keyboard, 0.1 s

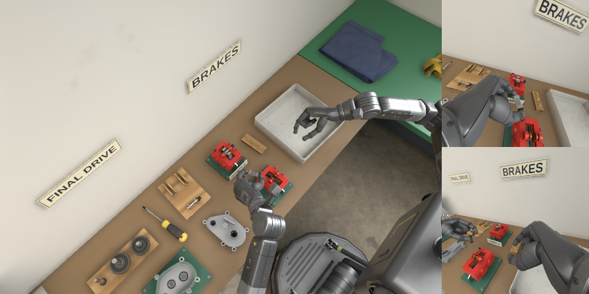R 264 909 520, -53 71 -47, -78 -18 60, 11, tips 15 28 124, 15 65 125, 6 44 75, -10 40 66, -22 39 60. L 96 946 385, 34 59 74, 91 -2 -41, 21, tips 15 -22 124, 15 -71 125, 7 -44 65, -10 -42 58, -21 -40 53. Base. Camera 1904, -1 89 46, 100 1 0

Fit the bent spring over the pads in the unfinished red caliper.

L> d14 w2 i1 e4 x15
